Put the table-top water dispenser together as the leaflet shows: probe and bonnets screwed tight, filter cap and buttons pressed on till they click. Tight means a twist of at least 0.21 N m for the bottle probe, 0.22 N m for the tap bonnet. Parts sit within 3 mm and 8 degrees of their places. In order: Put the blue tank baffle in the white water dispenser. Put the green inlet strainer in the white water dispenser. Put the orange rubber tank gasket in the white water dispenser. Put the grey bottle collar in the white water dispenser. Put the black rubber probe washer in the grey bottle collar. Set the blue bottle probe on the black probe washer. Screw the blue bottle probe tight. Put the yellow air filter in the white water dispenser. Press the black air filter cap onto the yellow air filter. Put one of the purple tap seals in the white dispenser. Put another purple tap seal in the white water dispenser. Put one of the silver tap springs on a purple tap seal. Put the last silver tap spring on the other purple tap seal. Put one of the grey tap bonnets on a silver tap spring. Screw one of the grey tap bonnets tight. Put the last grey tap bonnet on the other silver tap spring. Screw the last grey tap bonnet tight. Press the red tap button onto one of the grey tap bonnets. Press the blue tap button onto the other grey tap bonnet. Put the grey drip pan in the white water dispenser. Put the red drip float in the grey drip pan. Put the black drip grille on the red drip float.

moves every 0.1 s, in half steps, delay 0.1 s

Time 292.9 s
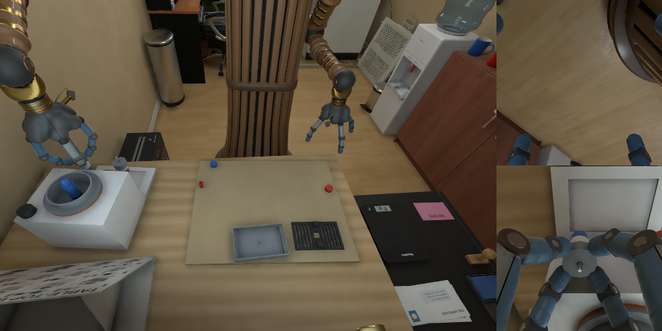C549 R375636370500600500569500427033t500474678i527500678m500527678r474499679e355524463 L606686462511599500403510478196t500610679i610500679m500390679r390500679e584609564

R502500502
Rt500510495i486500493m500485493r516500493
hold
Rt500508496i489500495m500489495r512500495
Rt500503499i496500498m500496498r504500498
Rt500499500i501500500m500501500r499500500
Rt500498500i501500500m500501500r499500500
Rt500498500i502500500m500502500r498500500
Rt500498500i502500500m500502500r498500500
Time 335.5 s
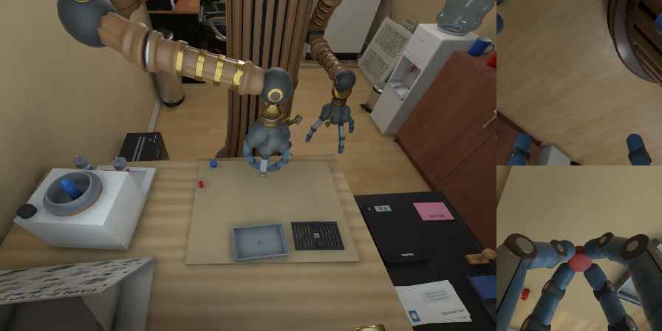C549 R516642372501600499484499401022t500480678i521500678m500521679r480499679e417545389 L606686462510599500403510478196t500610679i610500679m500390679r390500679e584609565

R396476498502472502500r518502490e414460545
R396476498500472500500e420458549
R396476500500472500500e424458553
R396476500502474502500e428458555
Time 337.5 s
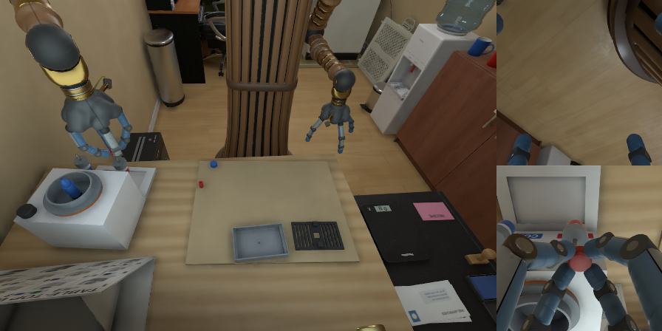C549 R406624369501600500569500428022t500480678i521500678m500522679r480500679e359513452 L606686462511599500403510478196t500610679i610500679m500390679r390500679e584610564

hold
hold
hold
hold
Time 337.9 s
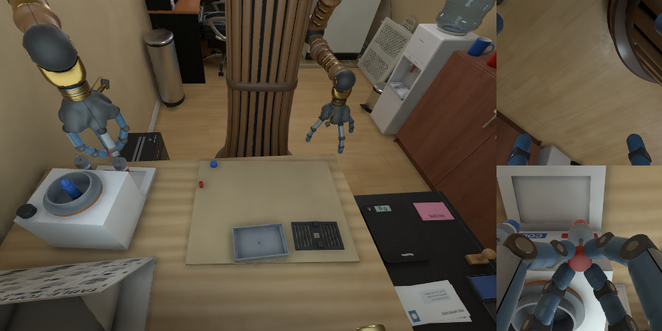C549 R405625369500600500569500428022t500480678i521500678m500522679r480500679e359513452 L606686462511599500403510478196t500610679i610500679m500390679r390500679e584610564

hold
R504498504
hold
R504496502
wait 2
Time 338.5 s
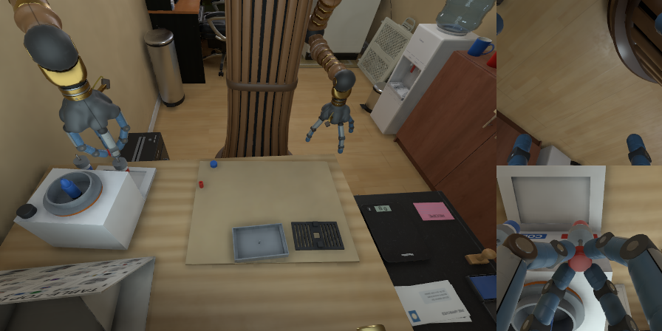C549 R405625369500600500569500428022t500480678i521500678m500522679r480500679e359513452 L606686462511599500403510478196t500610679i610500679m500390679r390500679e584610564

R502500502
R502504502
R502508502
R502510502
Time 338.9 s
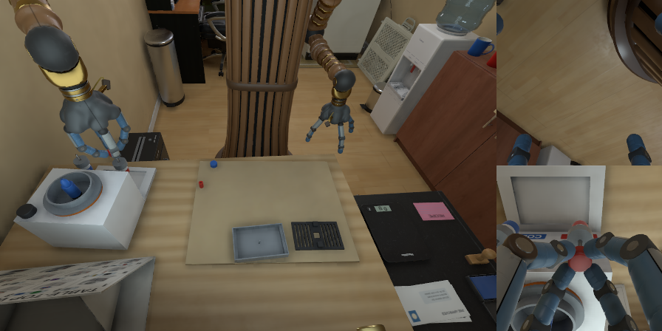C549 R405625369500600500569500428022t500480678i521500678m500522679r480500679e359513452 L606686462511599500403510478196t500610679i610500679m500390679r390500679e584610564

R502510502
R502508502
R502508502
R502508502
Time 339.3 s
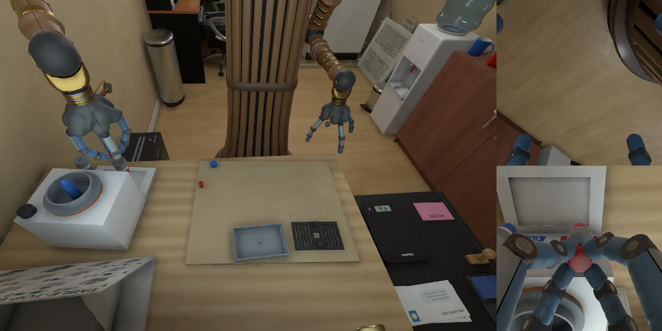C549 R405628369500600500569500428022t500480678i521500678m500522679r480500679e359515452 L606686462511599500403510478196t500610679i610500679m500390679r390500679e584610564

R502508502
R502508502
R504508502
R504508502e500502498
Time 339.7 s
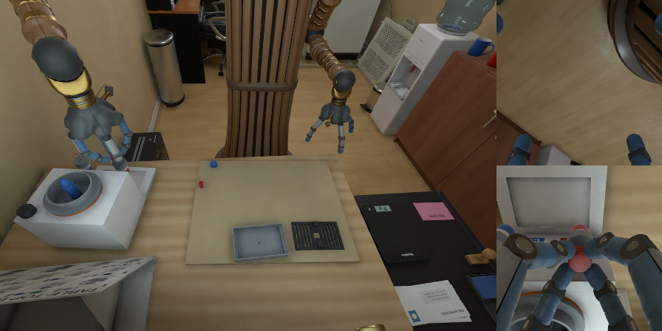C549 R405630369500600500569500428022t500480678i521500678m500522679r480500679e359517451 L606686462511599500403510478196t500610679i610500679m500390679r390500679e584610564

R502510502e502500494
Re500504498
R502498502
Rt500511495i483502491m499481490
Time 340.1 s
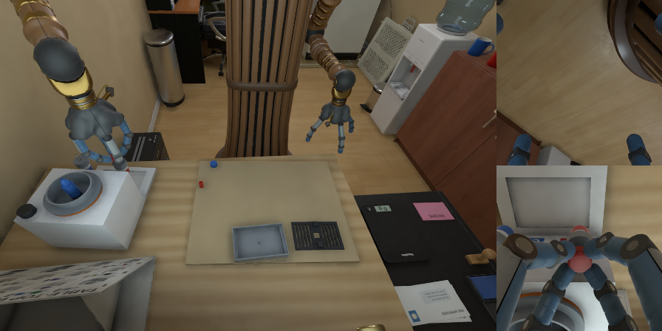C549 R405631369500600500569500428022t500480678i521499678m500521679r480500679e359517451 L606686462511599500403510478196t500610679i610500679m500390679r390500679e584609564

hold
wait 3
Rt500508495i487501493m499486492r513501493
R500500504t500503499i495500498m500495498r505500498
Rt500499500i501500500m500501500r499500500
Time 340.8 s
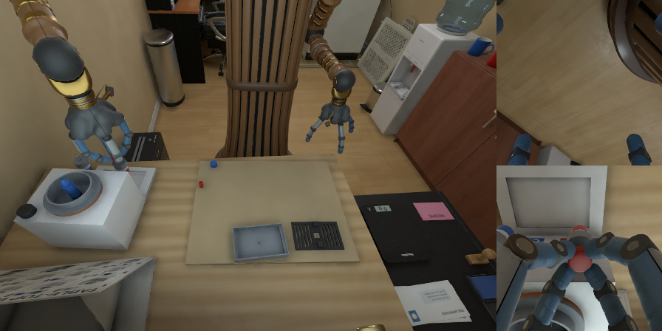C549 R405631369500600500569500428022t500480679i521500678m500522679r479500679e359517451 L606686462511599500403510478196t500610679i610500679m500390679r390500679e584609564

Rt500498500i501500500m500501500r499500500
R502500502t500498500i502500500m500501500r498500500
Rt500498500i502500500m500502500r498500500
Rt500494500i505500500m500505500r495500500
Ri505500500m500506500r495500500
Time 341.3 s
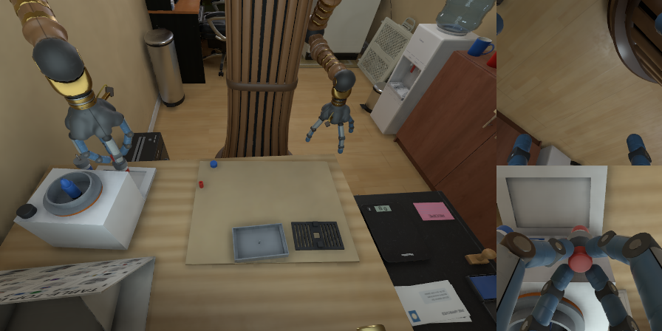C549 R405631369500600500569500428027t500478679i524500679m500524679r477500679e359517451 L606686462511599500403510478196t500610679i610500679m500390679r390500679e584609564

Ri503500500m500503500
hold
Rm500499500
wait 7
R504476502
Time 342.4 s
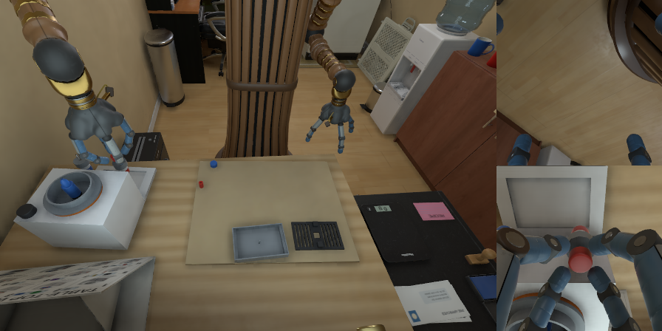C549 R405631369500600500569500428036t500472679i528500679m500528679r472500679e359517451 L606686462511599500403510478196t500610679i610500679m500390679r390500679e584609564

R510456504t500497500i503500500m500503500r497500500
R533456517
R563468529e504478494
R585494537e507492482
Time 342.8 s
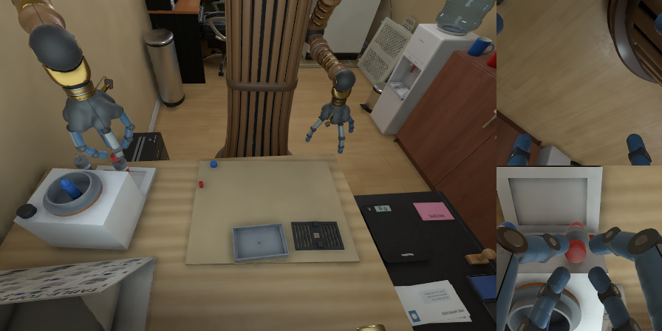C549 R408624370500600500569500428040t500470679i529500679m500530679r470500679e359513452 L606686462511599500403510478196t500610679i610500679m500390679r390500679e584609564

R592518540e509510470
R594534542e514526461
R590540542e512534462
R590544542e516542457
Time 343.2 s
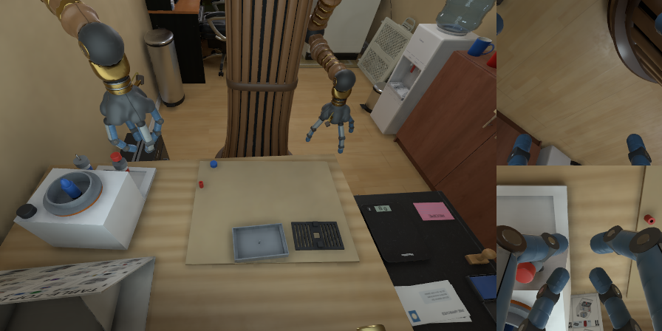C549 R428627379499600500569500428042t500469679i531500679m500531679r469500679e361514446 L606686462511599500403510478196t500610679i610500679m500390679r390500679e584609564

R588546542e520546453 Le498498500
R588548542e524554451 Le498498502
R586550540e526560451
R585554537e532566449
